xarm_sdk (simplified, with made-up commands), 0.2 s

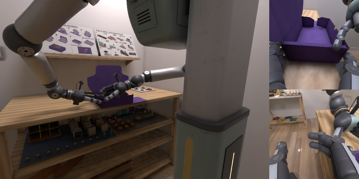R 406 135 891, 10 94 -31, 100 -9 3, 57, tips 0 -78 144, 23 -4 138, 0 -4 137, -23 84 142. L 534 124 843, -5 -95 -29, -100 6 0, 126, tips 0 80 143, 23 -79 144, 0 -78 144, -23 -75 145. Base. Camera -278 398 1059, 80 -57 -18, -58 -82 1
right.set_servo_cartesian([405.9, 134.7, 890.6, 174.4, -71.7, 90.1])
right.set_gripper_position(381)
right.move_thumb(0.0, -78.1, 144.1)
right.move_index(23.0, -3.7, 137.8)
right.move_middle(0.0, -3.9, 137.5)
right.move_ring(-23.0, 84.2, 142.4)
left.set_servo_cartesian([533.9, 124.2, 843.5, -180.0, -73.0, -93.2])
left.set_gripper_position(850)
left.move_thumb(0.0, 80.0, 142.7)
left.move_index(23.0, -79.3, 144.0)
left.move_middle(0.0, -78.1, 144.3)
left.move_ring(-23.0, -75.3, 145.3)
base.move(0.0, 0.0, 0.0)

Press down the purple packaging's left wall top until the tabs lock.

right.set_servo_cartesian([403.9, 134.3, 885.5, 180.2, -71.6, 84.7])
right.set_gripper_position(380)
right.move_thumb(0.0, -77.7, 144.3)
right.move_index(23.0, -4.5, 137.2)
right.move_middle(0.0, -3.6, 137.6)
right.move_ring(-23.0, 77.1, 145.9)
left.set_servo_cartesian([536.6, 122.0, 845.4, -180.2, -73.1, -92.5])
left.move_thumb(0.0, 81.0, 142.7)
left.move_index(23.0, -79.3, 143.0)
left.move_middle(0.0, -78.1, 143.3)
left.move_ring(-23.0, -76.4, 145.3)
base.move(0.0, -0.1, 0.0)
